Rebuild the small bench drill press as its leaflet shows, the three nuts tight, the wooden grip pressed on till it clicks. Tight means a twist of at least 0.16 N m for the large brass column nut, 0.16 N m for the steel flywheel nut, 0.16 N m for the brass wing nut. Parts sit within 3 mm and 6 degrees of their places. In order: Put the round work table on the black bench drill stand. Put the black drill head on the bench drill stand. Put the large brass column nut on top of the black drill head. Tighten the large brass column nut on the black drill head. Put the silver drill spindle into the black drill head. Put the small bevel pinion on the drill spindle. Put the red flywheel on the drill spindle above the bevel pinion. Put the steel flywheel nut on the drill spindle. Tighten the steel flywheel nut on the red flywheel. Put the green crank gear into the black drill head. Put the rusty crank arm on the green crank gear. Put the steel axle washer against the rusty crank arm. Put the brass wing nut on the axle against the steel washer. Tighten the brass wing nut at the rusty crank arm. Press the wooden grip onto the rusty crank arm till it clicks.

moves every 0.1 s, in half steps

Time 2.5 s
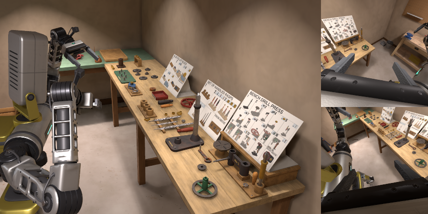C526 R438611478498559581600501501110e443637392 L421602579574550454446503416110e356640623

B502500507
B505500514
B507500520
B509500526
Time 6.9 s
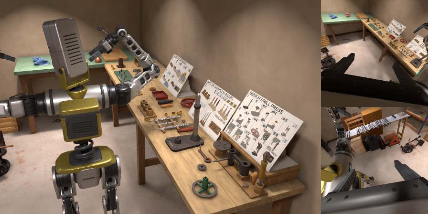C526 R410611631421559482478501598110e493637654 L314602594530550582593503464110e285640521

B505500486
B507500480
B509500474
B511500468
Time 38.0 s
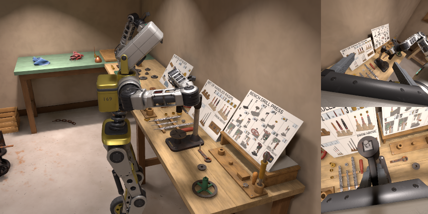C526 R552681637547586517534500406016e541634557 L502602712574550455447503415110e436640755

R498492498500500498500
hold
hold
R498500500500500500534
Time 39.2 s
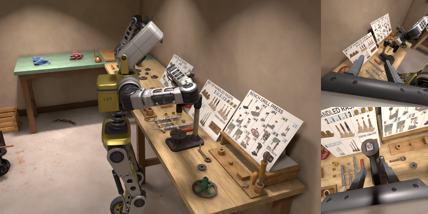C526 R550673636548586517534500406050e540630556 L504610714570558458439518423058e435640755

R490454482 L520572512518512500500
R509458458502500496500 L530590515520512502500
R533468431502500492490e473496420 L536606515522514502500
R550484411502500492500e462512399 L538612515524516502500
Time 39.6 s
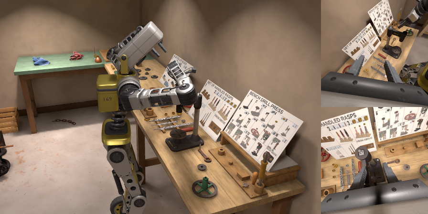C526 R554665625551584518534500406040e536627546 L511631717565565461431528433058e422642750

R558498403502500494500e454528393 L538612517524516502500
R562506401502500494500e446534399 L538612517524518504500
R564510401502500494500e440534409 L538612517526520504500
R566512401502500496500 L536612519528522504500
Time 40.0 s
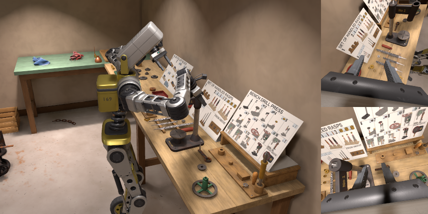C526 R567666603554581520535500406040e525634524 L520656721558573465422538451058e421642749

R566514401502500496500 L536612519530524503500
R566516403502500494500 L536612517530528505500
R566516405 L536612519530530505500
R566516405500500496500 L536614519532534507500
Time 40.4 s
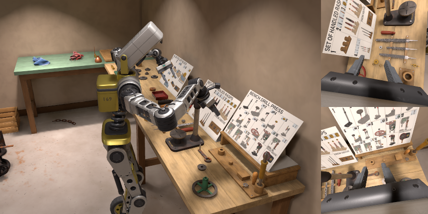C526 R582670581557580521535500406040e513641512 L528681725548583470412543478058e429641753

R566518405502500494500 L536614519534536507500
R566520403502500494500 L536612519534540509500
R566518403502500494500 L534612519534544511500
R566520405e488504494 L534612519532548513500
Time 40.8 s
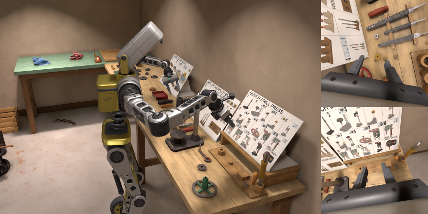C526 R597674560560577523535501406040e506644508 L535706728533592479409537518058e445646757

R566522407500500494500e498502498 L532612519532552515500
R568522407502500494500e506504504 L530612519532556517500
R568524407502502494500 L526610520530560519500e590542488
R568526409502502494500 L524600518526558522500
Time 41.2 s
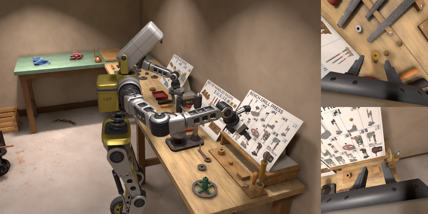C526 R612679539563574523534500406040e507645508 L542731733513599491423515562058e465655756

R567530415500500494500 L520580514522552520500
R563532425500500494500 L510562508516542518500
R553530443502500494500 L504540506510528512500
R539528465 L500518502504514506500
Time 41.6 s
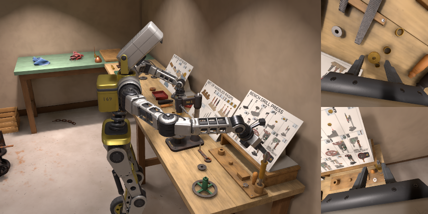C526 R624686524565572524535500406040e515649514 L544743734500600500443500582058e478662752

R526522484500500496500
R512512496
R504504502
hold
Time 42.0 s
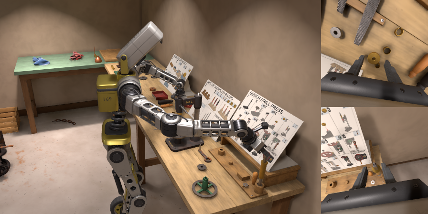C526 R627688523567571524535500406040e518650517 L544743734500600500443500582058e478662751

hold
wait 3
R502500500
hold
hold
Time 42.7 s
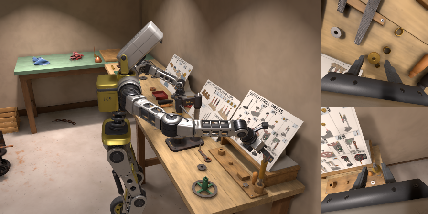C526 R627689523567571524535500406040e519650517 L544743734500600500443500582058e478662751

hold
L504514502
L506526502
L504530500
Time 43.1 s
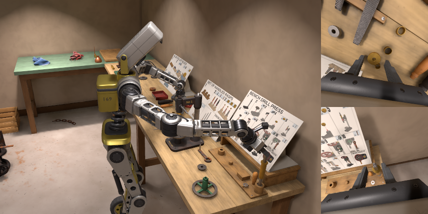C526 R627689523567571524535500406040e519650517 L544746734500600500443500582058e480663751

L500528500
L500518502
L500506500500500498460
L500502498500500498460
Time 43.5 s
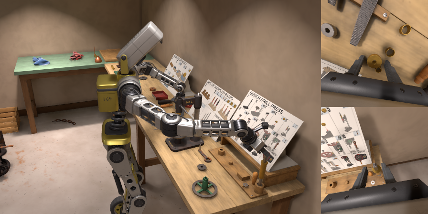C526 R627689523566571524535500406040e519650517 L545750735500600500443500582058e480665750

L500500500500500500460
L500500500
hold
L500500500500500500460
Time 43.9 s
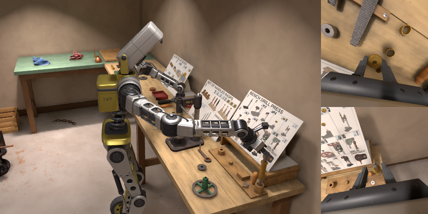C526 R627689523567571524535500406040e519650517 L545750734500600500443500582039e480665750

L500500500500500500490
L500500500500500500490
L500500500500500500490
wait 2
L498500494
L498500488
L498500490
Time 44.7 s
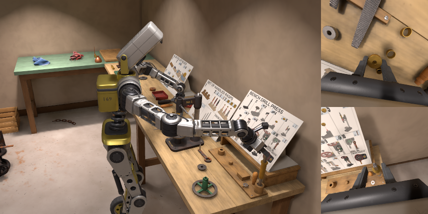C526 R627689523567571524535500406040e519650517 L544750733500600500443500582039e480665750

L500498496
L500482500
L500464500500494500500
L502450494500470500500
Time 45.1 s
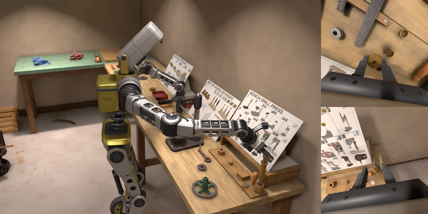C526 R627689523567571524535500406040e519650517 L544745733500600500439500579039e479664751

L504442488500444500500
L506438478500428500500
L507434468500418500500
L509430458500414502500
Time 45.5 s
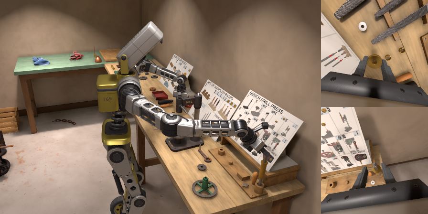C526 R627689523567571524535500406040e519650517 L546730727500600500406500534039e479660752

L513426450500414500500
L513422444500414500500
L513420438500414500500e534478489
L515418434500414500500e544478483
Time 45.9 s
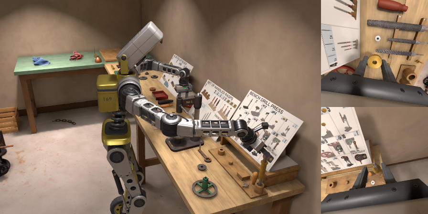C526 R627689523567571524535500406040e519650517 L548713714500600500404500471039e484657750

L517418432500414500500
L517416428500414500500
L517416424500414500500
L517416422500412500500
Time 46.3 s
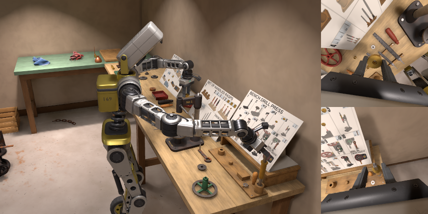C526 R627689523567571524535500406040e519650517 L552695698500600501442501419039e495653745

L519418420500412500500e561462457
L519420418500414500500e555438453
L519424416500414500500e551428449
L519428414500412498500e545422443
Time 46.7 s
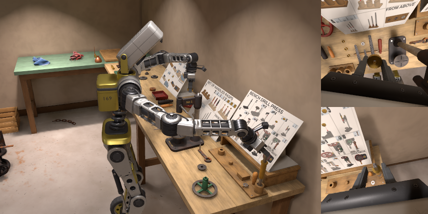C526 R627688523567571524535500406040e519650517 L556677680500600500504500400039e508641734

L519434414500412500500e541430435
L518438412498414500500e539442429
L518444412500414498500
L519454414500414498500
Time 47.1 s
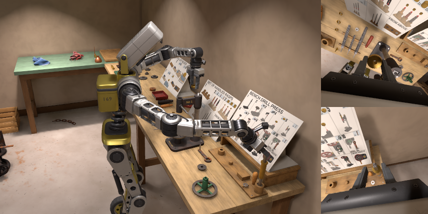C526 R627688523567571524535500406040e519650517 L560664660500600500564500423039e517627719

L517464416500414500500
L515478422500414500500
L513490430500414498500
L509506448498420498500
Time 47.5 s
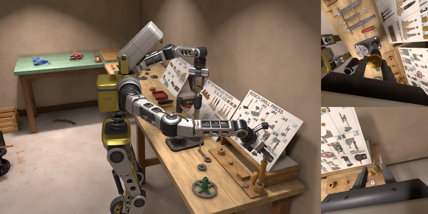C526 R627689523567571524535500406040e519650517 L563661644500600500597500477039e522622702

L507516466498430500500
L504512484500458500500
hold
hold
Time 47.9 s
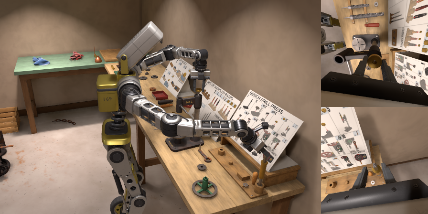C526 R627689523567571524535500406040e519650517 L563663641500600500600500503039e523621699

hold
L502506500498500500500
L502512496
L500514498
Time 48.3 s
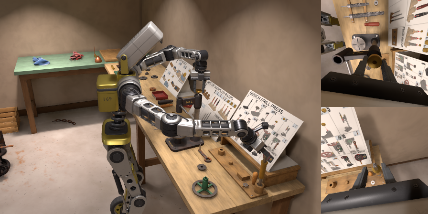C526 R627689523566571524535500406040e519650517 L564664640500600499600500503039e523622699

L498512498
L500508502
R500500500
hold
hold
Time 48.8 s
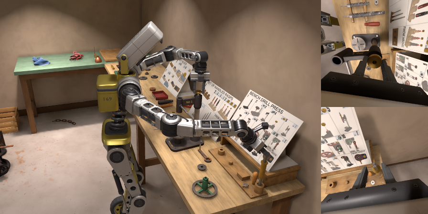C526 R627689523567571524535500406040e519650517 L563666640500600499600500502039e523623699

L500506500
L500512500
hold
L502504502500508500500
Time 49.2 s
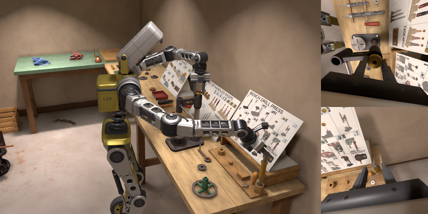C526 R627688523567571524535500406040e519650517 L563667640500600499600500502039e523623699

L500504502500546500500
L500504502500588498500
L500504502500610498500
L500504502500614498500
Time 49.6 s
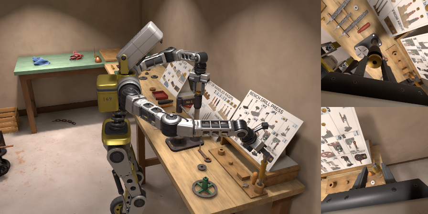C526 R627689523567571524535500406040e519650517 L563667640500600499581500441039e524625700

L502504502500614498500
L502504502500612498500
L502504502500612498500
L502504502500614498500
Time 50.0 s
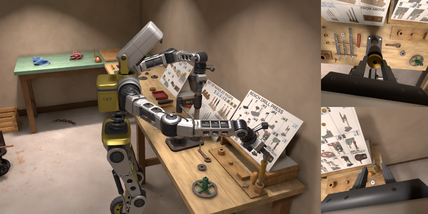C526 R627688523567571524535500406040e519650517 L563667640500600500509500400039e524627700

L504504502500614498500
L504504502500614498500
L504504500500614500500
L504504500500614500500e496490502
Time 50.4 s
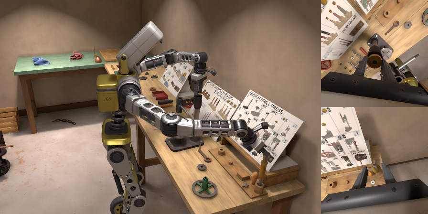C526 R627688523567571524535500406040e519650517 L563667641500600500431500427039e525629700

L504504500498614500500
L504502500500614500500
L504502498500614500500
L502502498498614500500
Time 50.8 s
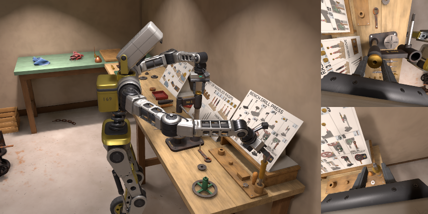C526 R627688523567571524535500406040e519650517 L563667641500600500400500504039e525629700

L502502498500614500500e500500500
L502502498500612500500e496488502
L502502498500612500500
L502502498500612500500
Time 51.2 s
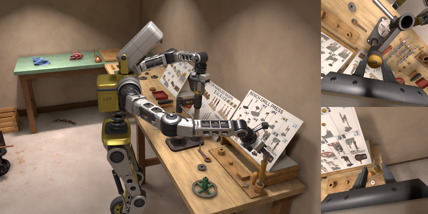C526 R627688523567571524535500406040e519650517 L564667641500600500437500578039e524628700

L500502498500612500500
L500502498500612500500
L500502498500612500500e498496500
L500502498500612500500e496486500
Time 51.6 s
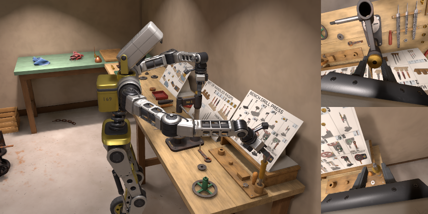C526 R627689523567571524535500406040e519650517 L564667640500600500516500599039e525629699

L500502500500612500500
L498502500500606500500
L500502500500566500500
hold
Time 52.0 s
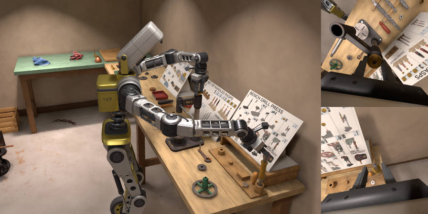C526 R627688523567571524535500406040e519650517 L564667640500600500570500571039e525629699

hold
L500502502500500500500
L500502502500500500514
L500502502500500500512
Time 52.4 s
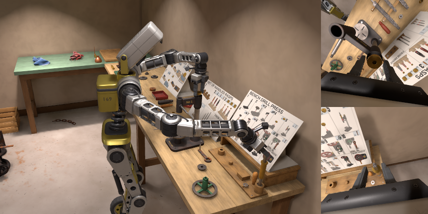C526 R627689523567571524535500406040e519650517 L564667640500600500570500571053e525629699

hold
hold
L500500498500492500500
L500500500500450500500
